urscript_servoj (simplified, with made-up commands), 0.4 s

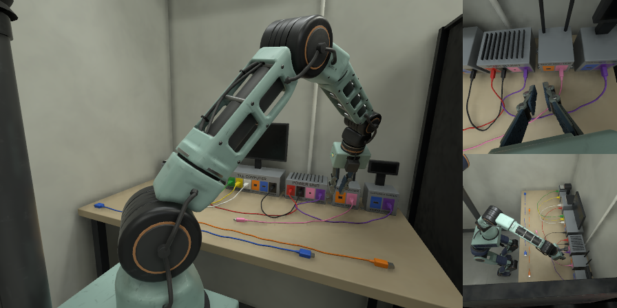R joints 45 35 17 83 16 43 -56, 629 -273 99, 48 12 -87, 24 -97 0, 19. Torso joints 264. Base. Camera -218 -215 363, 91 37 -19, 38 -92 2
servoj([0.7879, 0.6060, 0.3047, 1.4500, 0.2845, 0.7567, -0.9807])
rq_move(220)
set_torso([0.264])
set_base([0.000, 0.000, 0.0000])

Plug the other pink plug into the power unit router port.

servoj([0.9074, 0.5675, 0.4664, 1.5544, 0.3005, 0.8908, -1.3565])
